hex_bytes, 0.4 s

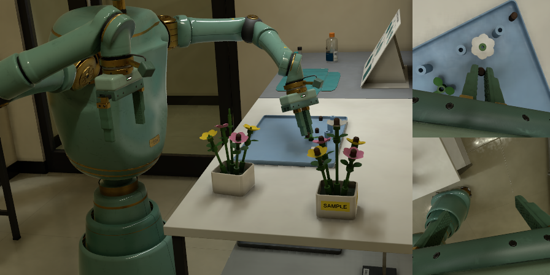R -202 374 1185, 0 100 0, -42 0 -91, 110. L 262 591 1692, 17 94 -30, -84 -2 -55, 12. Base. Camera 1457, -3 33 94, 100 8 0

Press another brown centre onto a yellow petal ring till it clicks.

800800800800800800000A1AB765C973E7A571BFF6800800800
